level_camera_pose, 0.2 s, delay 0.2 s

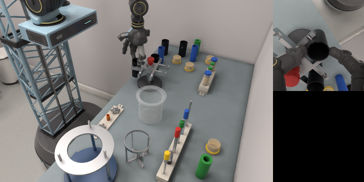R 0 598 963, -3 100 0, -41 -1 91, 43, tips 0 -35 176, 30 98 175, 0 31 178, -30 94 176. Base. Camera 746, 0 65 76, 100 0 0
R500649491497600500459499591043t500500500i500500500m500500500r500500500 B500500500

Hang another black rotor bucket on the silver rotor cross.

R500646491497600500460499592049t500496500i500504498m500504500r500504498
